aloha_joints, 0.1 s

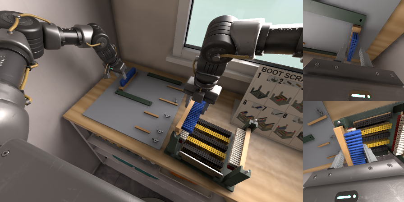R joints 110 -3 -111 88 -69 21 10, 511 4 187, 0 0 -100, -16 -99 1, 55. L joints 98 46 -119 77 -51 1 120, 657 439 99, 34 -2 -94, 6 100 0, 38. Torso joints 737. Base. Camera 122 30 630, 61 25 -76, 38 -93 0
[1.711, 0.807, -2.085, 1.342, -0.883, 0.014, 2.089, 0.35, 1.912, -0.050, -1.944, 1.531, -1.198, 0.358, 0.170, 0.50, 0.737, 0.000, 0.000, 0.000]

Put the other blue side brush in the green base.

[1.680, 0.792, -2.083, 1.309, -0.861, 0.015, 2.078, 0.35, 1.904, -0.053, -1.946, 1.531, -1.195, 0.351, 0.172, 0.41, 0.737, 0.000, 0.000, 0.000]
